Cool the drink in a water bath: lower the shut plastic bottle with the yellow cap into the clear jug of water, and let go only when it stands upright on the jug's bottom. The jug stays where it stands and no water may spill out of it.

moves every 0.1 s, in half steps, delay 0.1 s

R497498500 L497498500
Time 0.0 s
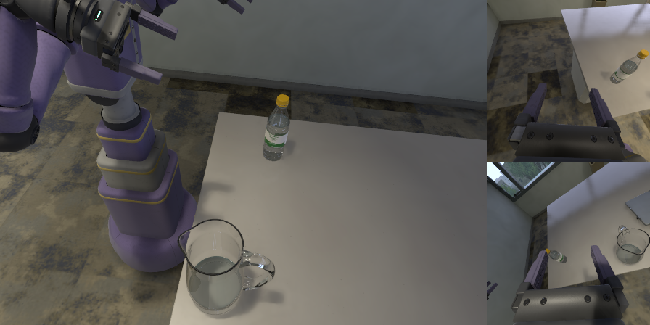C549 R476557347592540498482538409068e408588339 L508594492584546472465508407068e426607519

R499504504500498500500
R505516509499496502500 L499500502
R513532518496492502500
R522550527495486503500
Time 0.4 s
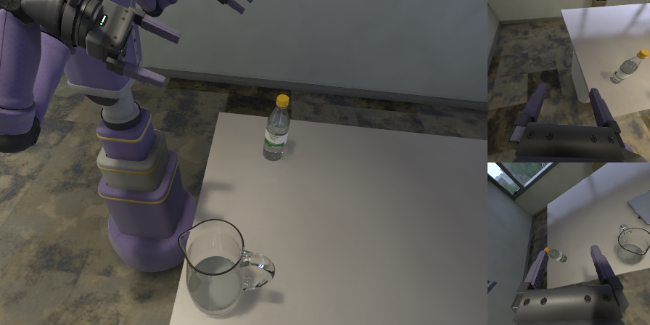C549 R478561349591541501485536408068e408590340 L508594491584546472465508407068e426607519

R530568536493482505500
R538584546491476505500
R543590552488474508500
R545592556487474510500
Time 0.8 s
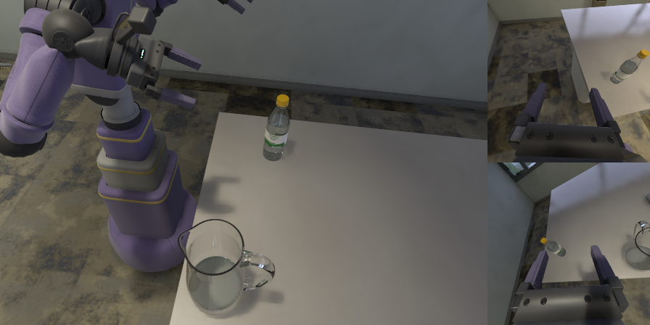C549 R486577357589544511497531405068e406596343 L508594491584546472465508407068e426607519

R547590560487474510500
R550586563487476510500
R553578565484476510500
R552572567483478512500
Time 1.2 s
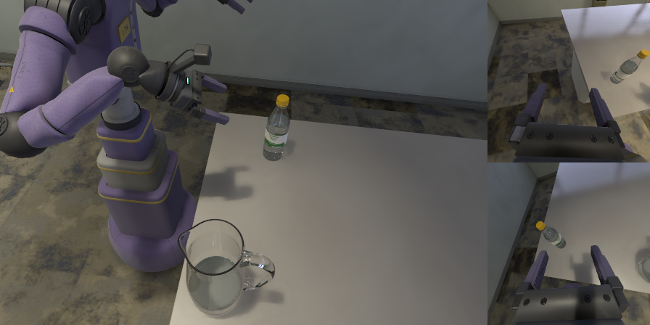C549 R498596370582553523513521403068e409595343 L508594492584546472465508407068e426607519

R553564568483480515500e592514512
R559554573482482516500
R564540584481482518500
R564522590478484521500
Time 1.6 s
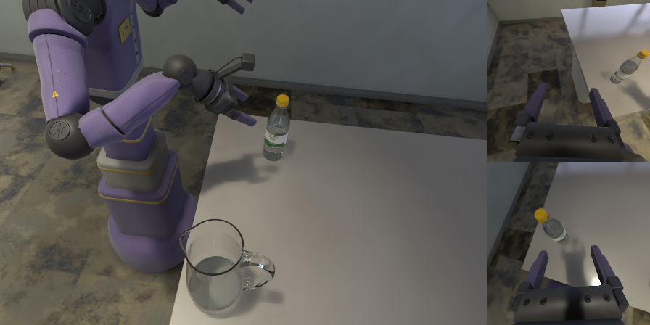C549 R511610386571565526526510404068e428597345 L508594491584546472465508407068e426607519

R559502583479490519500
R548488569483494518500
R533484552489498514500
R521484532493500509500
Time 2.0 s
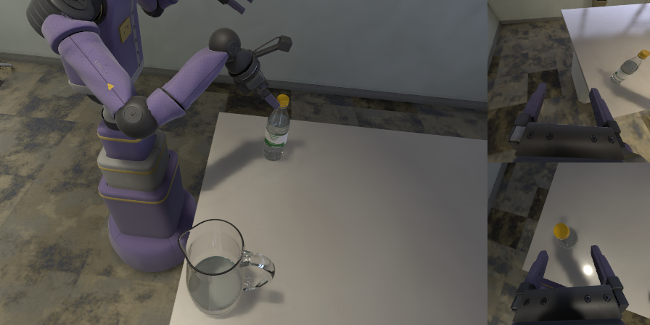C549 R524611403559578521532502405068e453599361 L508595492584546472465508407068e426607519

R509488515496500505500
R502494504499500502500
hold
R497498498
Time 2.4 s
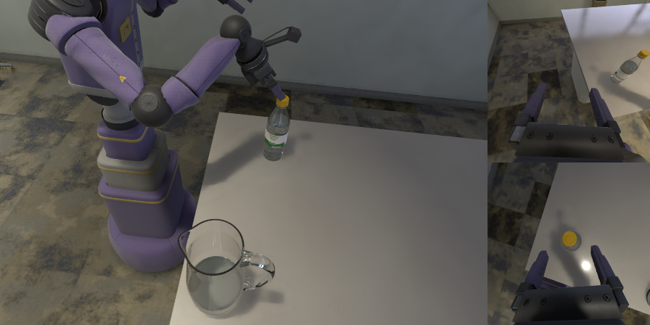C549 R526609406556581519532500405068e459596366 L508594492584546472465508407068e426607519

hold
R498502499500500500494
R504508498 L496498499
R510518500
R517530504500500500494
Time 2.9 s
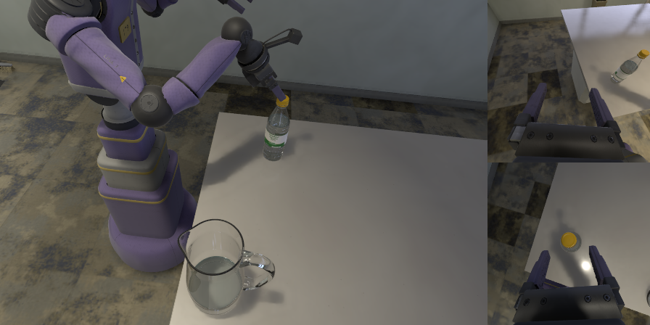C549 R527611406556581519532500405062e459596367 L508594492584546472465508407068e426607519

R522536507
R522536507500500500494
R519530505
R513520503
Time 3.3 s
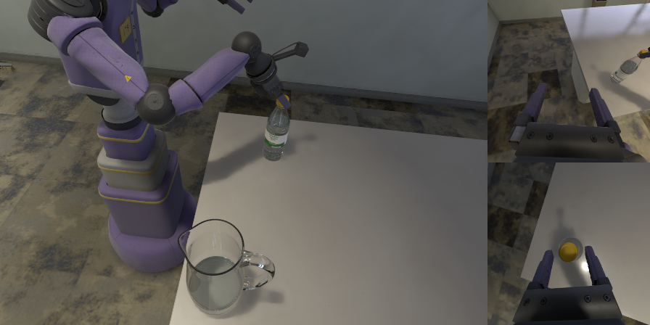C549 R532619408555581519532500405050e460597370 L508594492584546472465508407068e426607519

R506510502
R500502500
hold
R497498498501500498494
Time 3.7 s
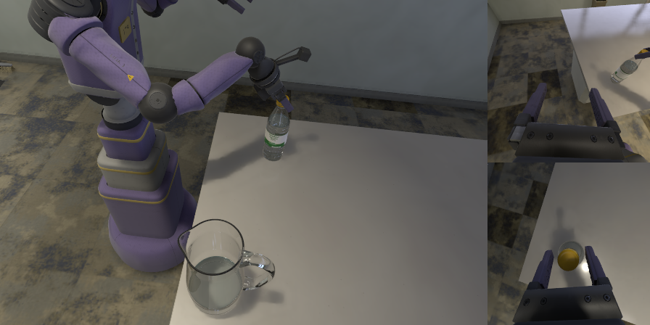C549 R534621408556581519532500405050e461598372 L508594492584546472465508407068e426607519

hold
R497498498500500500494
hold
R498498499500500500494
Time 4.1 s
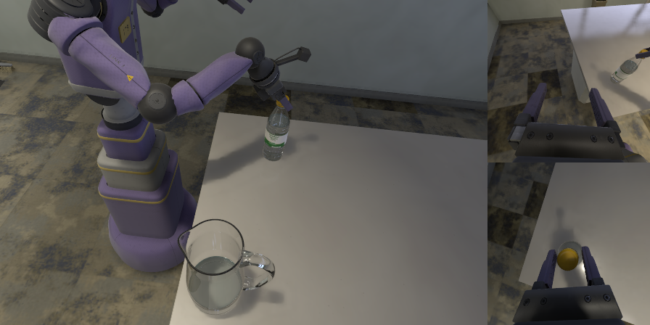C549 R534621408556581519532500405040e461598372 L508594492584546472465508407068e426607519

hold
R496500499500500500494
hold
R497500498500500500494
